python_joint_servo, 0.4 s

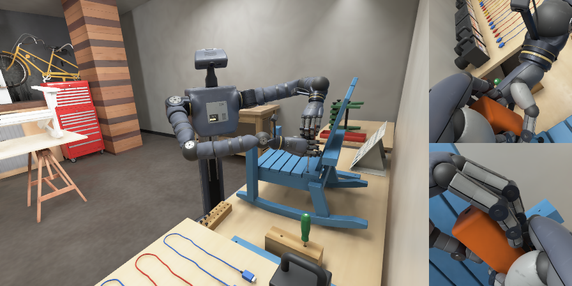R joints 59 2 -72 78 43 -20 96, 544 278 358, -21 95 -23, 98 21 -2, 12, tips 19 36 119, 25 65 121, 5 62 128, -12 90 121, -27 96 106. L joints 112 61 -105 98 116 -58 -25, 544 247 403, 1 0 -100, -55 83 -1, 35, tips 15 -26 124, 22 -75 126, 4 -76 125, -12 -75 122, -27 -71 110. Torso joints 719. Base. Camera 1236 -391 664, -91 29 -30, 33 94 -7
right.servo_j([1.037, 0.029, -1.255, 1.367, 0.749, -0.349, 1.678])
right.gripper.move(0.012)
right.move_thumb(0.019, 0.036, 0.119)
right.move_index(0.025, 0.065, 0.121)
right.move_middle(0.005, 0.062, 0.128)
right.move_ring(-0.012, 0.090, 0.121)
right.move_little(-0.027, 0.096, 0.106)
left.servo_j([1.954, 1.072, -1.839, 1.708, 2.018, -1.012, -0.439])
left.gripper.move(0.035)
left.move_thumb(0.015, -0.026, 0.124)
left.move_index(0.022, -0.075, 0.126)
left.move_middle(0.004, -0.076, 0.125)
left.move_ring(-0.012, -0.075, 0.122)
left.move_little(-0.027, -0.071, 0.110)
torso.move(0.719)
base.move(0.000, 0.000, 0.000)

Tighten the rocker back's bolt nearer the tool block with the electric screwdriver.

right.servo_j([1.058, 0.026, -1.272, 1.363, 0.746, -0.358, 1.658])
right.gripper.move(0.000)
right.move_thumb(0.020, 0.072, 0.098)
right.move_index(0.022, 0.050, 0.116)
right.move_middle(0.004, 0.048, 0.122)
right.move_little(-0.027, 0.098, 0.105)
left.servo_j([1.944, 1.108, -1.832, 1.729, 2.023, -0.990, -0.455])
left.gripper.move(0.020)
left.move_thumb(0.019, -0.058, 0.111)
left.move_index(0.020, -0.052, 0.120)
left.move_middle(0.004, -0.064, 0.122)
left.move_ring(-0.012, -0.069, 0.121)
